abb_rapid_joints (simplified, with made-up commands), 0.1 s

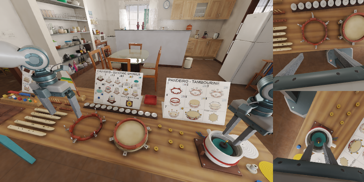R joints 94 70 -81 127 -81 99 132, 453 -365 168, 0 0 -100, 96 28 0, 38. L joints -12 123 17 127 118 -72 42, 419 397 236, 0 0 -100, 0 -100 0, 128. Torso joints 637. Base. Camera 142 14 582, 82 13 -55, 15 -99 0
T_ROB_R: MoveAbsJ [93.8,69.8,-80.9,127.1,-81.2,99.2,132.0], v10, fine, tool0;
T_ROB_R: g_MoveTo 37.6;
T_ROB_L: MoveAbsJ [-12.4,123.4,16.9,127.4,117.9,-72.3,41.7], v10, fine, tool0;
T_ROB_L: g_MoveTo 128.0;
Set_torso [637.0];
Set_base [0.0,0.0,0.0];

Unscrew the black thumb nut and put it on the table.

T_ROB_R: MoveAbsJ [93.6,69.4,-81.1,127.2,-81.6,99.0,133.0], v30, fine, tool0;
Set_base [-0.1,-0.1,0.0];
